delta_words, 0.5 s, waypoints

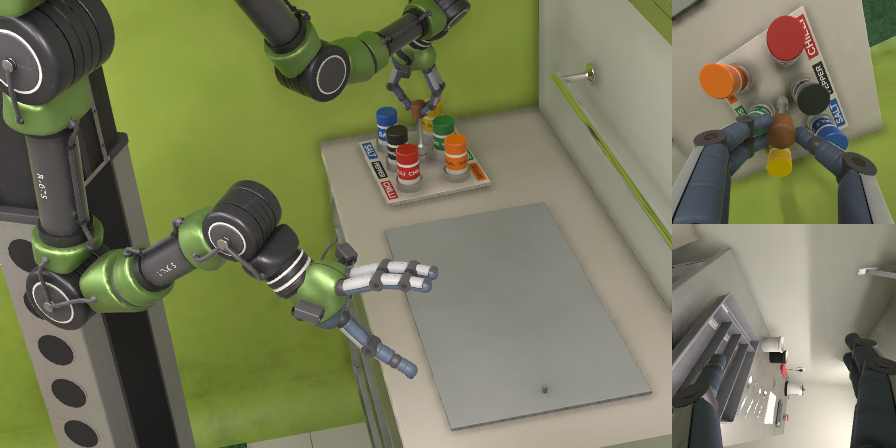R 4 841 1000, 91 20 -36, 19 -98 -8, 126, tips 0 -75 146, 12 74 147, -12 74 147. L 52 1100 1994, 0 100 0, -93 0 36, 21, tips 0 18 143, 12 -20 146, -12 -20 145. Base. Camera 1246, -6 57 82, 99 10 0

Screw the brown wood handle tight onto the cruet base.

R right 0 tipaway 0i500500500m500500500 L right 1 up 1 away 1 cw 62 close 16t500463475i500536481m500534483 B500500500
